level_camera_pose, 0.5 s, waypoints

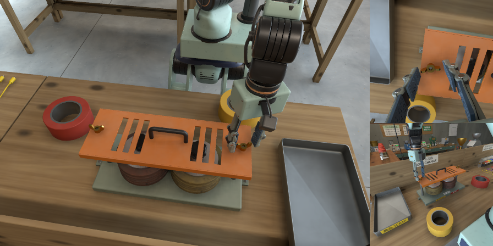R 149 521 369, 0 100 0, -96 0 -26, 52. Base. Camera 729, 1 77 63, 100 -1 0
R537630342500600500404500474052 B500500500

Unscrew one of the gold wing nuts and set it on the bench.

R537630342500600500401500484027
